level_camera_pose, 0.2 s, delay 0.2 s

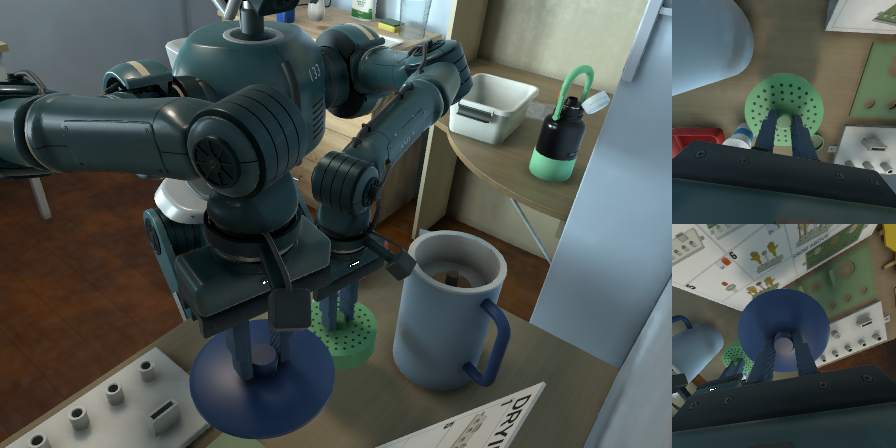R -47 366 314, 1 100 1, -82 1 -58, 26. L 28 512 510, 1 100 0, -76 1 -65, 20. Base. Camera 1387, 3 58 82, 100 -5 0
R488591328501600501418501442026 L507628378501600500424501435020 B500500500

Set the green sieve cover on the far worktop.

R488591328501600501418501442000 L507644378501600500424501436000
